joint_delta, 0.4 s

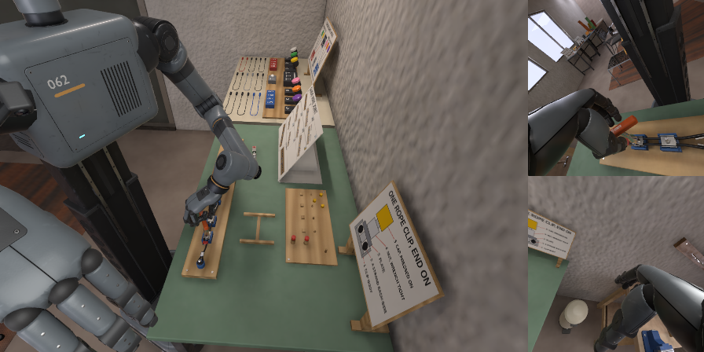R joints 26 51 8 138 55 -115 40, 477 -283 532, 0 0 -100, 100 0 0, 96, tips 17 -13 122, 29 106 123, 6 107 125, -18 107 121. L joints -1 35 -33 108 -115 87 88, 267 67 135, 0 0 -100, 60 80 0, 29, tips 16 -24 123, 26 -69 125, 6 -70 124, -13 -40 67. Torso joints 864. Base. Camera 671 -299 794, -34 65 -68, 88 47 2

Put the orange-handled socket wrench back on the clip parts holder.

L502499497494500499494494t501494500i500504500m500505500r500500500 B500500500
